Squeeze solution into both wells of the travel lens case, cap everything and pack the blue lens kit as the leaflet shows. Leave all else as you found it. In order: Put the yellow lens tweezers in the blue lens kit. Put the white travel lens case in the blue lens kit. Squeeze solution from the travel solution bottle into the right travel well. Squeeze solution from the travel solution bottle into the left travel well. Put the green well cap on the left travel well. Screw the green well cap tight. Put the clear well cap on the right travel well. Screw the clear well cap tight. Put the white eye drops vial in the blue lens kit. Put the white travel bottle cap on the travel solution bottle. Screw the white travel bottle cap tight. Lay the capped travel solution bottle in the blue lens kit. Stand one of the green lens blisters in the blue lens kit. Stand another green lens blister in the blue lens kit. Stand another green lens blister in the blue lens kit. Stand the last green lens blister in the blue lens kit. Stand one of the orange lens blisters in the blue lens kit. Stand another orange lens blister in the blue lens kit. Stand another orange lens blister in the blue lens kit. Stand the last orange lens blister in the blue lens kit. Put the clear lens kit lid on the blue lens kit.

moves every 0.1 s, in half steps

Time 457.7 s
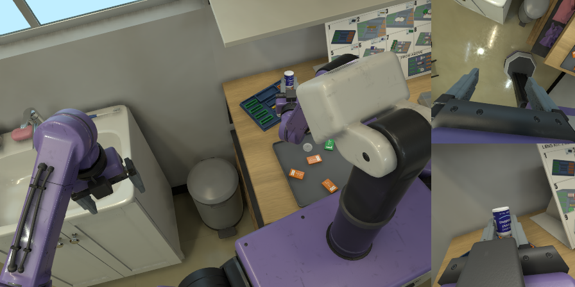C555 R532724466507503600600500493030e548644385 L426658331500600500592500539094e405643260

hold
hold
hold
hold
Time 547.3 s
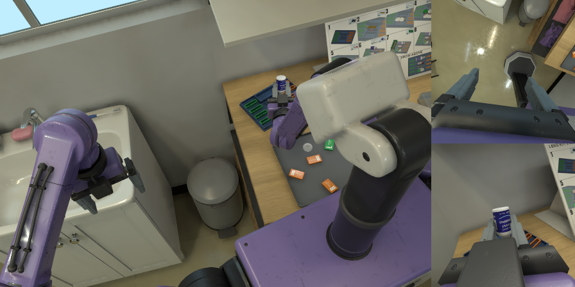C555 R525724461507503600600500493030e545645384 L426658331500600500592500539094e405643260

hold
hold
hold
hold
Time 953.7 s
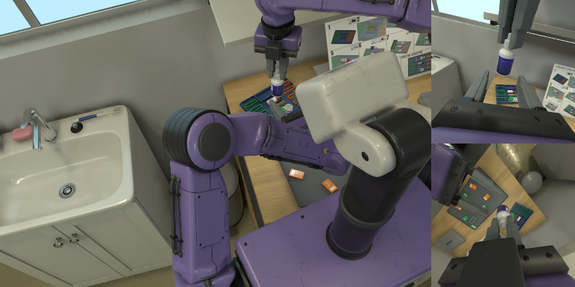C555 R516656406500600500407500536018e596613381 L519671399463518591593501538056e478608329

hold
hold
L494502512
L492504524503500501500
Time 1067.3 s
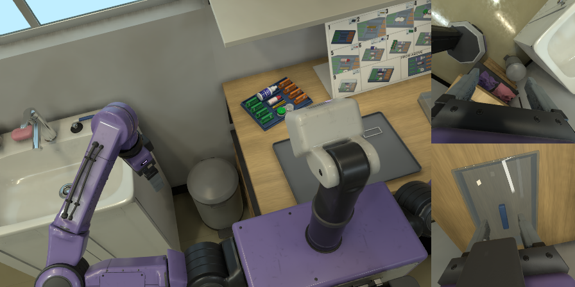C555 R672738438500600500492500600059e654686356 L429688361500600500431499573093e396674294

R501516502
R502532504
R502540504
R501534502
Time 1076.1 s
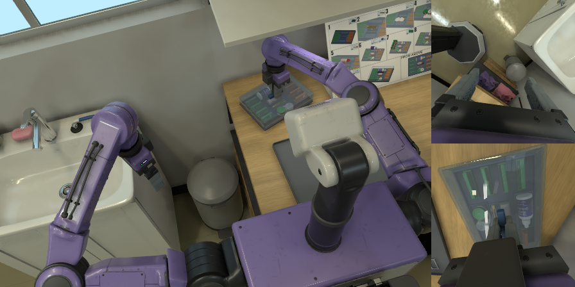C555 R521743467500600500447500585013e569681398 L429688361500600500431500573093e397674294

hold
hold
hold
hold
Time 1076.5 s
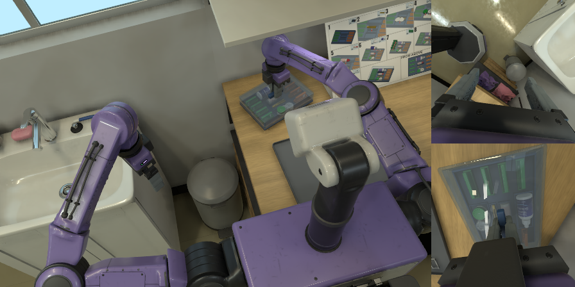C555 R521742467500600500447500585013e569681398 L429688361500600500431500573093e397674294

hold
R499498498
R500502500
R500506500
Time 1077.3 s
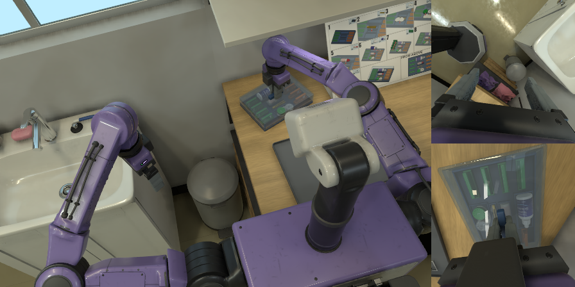C555 R521744467500600500448500585018e570681399 L429688361500600500431500573093e397674294

R499498498500500500540
R500500500500500500511
R502500499
R502488499
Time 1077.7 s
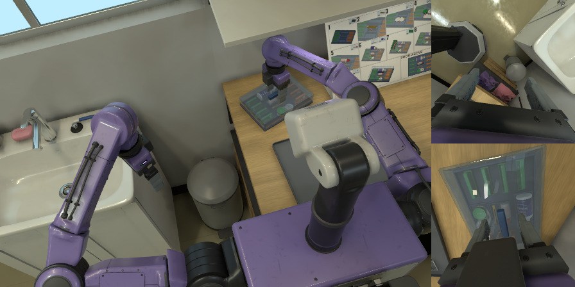C555 R521744467500600500448500585060e570681399 L429688361500600500431500573093e397674294

R500472500
R500450500
R499440498
R500446500
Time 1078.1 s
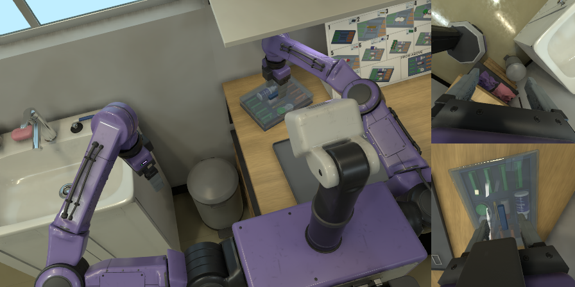C555 R521736467500600500448500585060e569678398 L429688361500600500431500573093e397674294

R501462497
R502480499
R500492500
hold
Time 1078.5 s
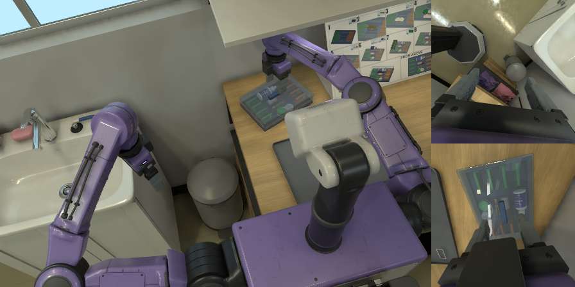C555 R521731467500600500448500585060e569676397 L429688361500600500431500573093e397674294

hold
hold
hold
R510500484500500500505e538484506
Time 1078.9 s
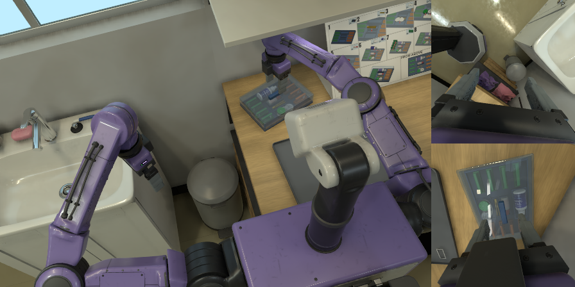C555 R521731467500600500448500585060e569676397 L429688361500600500431500573093e397674294

R521500465500500500508e575468508
R541498438e615450505
R555496416500500500507e629444492
R566498397e636446479
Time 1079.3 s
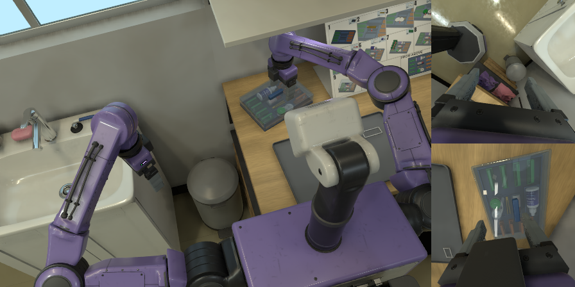C555 R527731458500600501448499585075e586669398 L429688361500600500431500573093e396674294

R569498385498500501506e631452468
R572496381e625462460
R574496381497500499506e615472454
R576494381e610480447
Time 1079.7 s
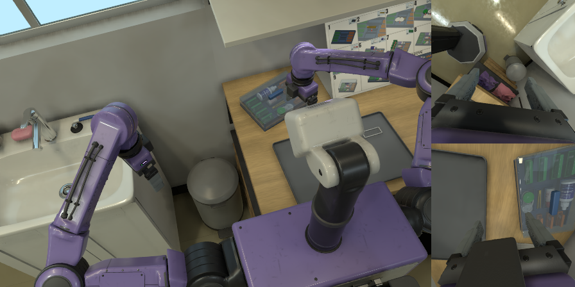C555 R540731437500600502447499585087e609661391 L429688361500600500431500573093e396674294

R575492382497500499505e604488444
R571488393e592492443
R562490406e579500447
R546492429e558506459
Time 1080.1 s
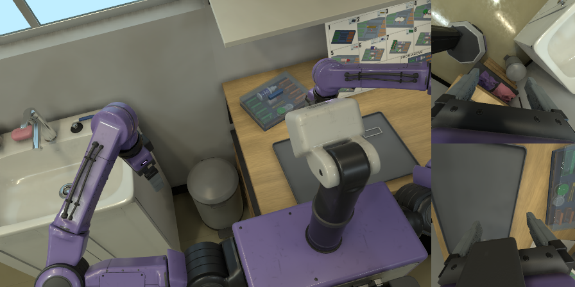C555 R552729418499600502447498585092e627660381 L429688361500600500431500573093e396674294

R532496451
R518498473
hold
hold
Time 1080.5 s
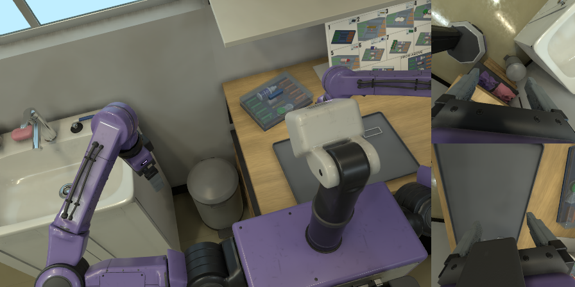C555 R556729411500600501447499585092e632661377 L429688361500600500431500573093e396674294

hold
hold
hold
hold
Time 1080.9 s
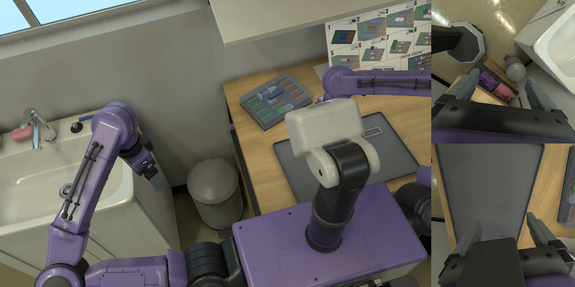C555 R557729411500600500447500585092e632661377 L429688361500600500431499573093e396674294

hold
hold
hold
hold
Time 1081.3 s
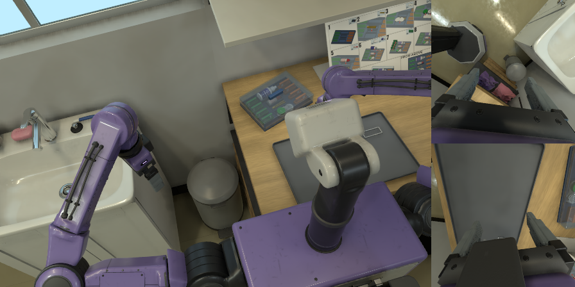C555 R557729411500600500447500585092e632661377 L429688361500600500431500573093e396674294

hold
hold
hold
hold
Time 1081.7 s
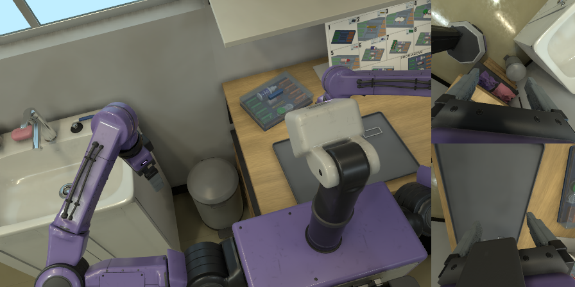C555 R557729411500600500447500585092e632661377 L429688361500600500431500573093e396674294

hold
hold
hold
hold
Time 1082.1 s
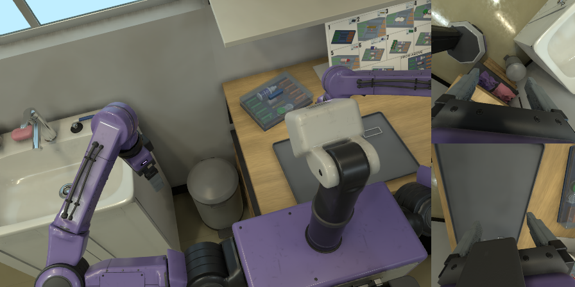C555 R557729411500600500447500585092e632661377 L429688361500600500431500573093e396674294

done
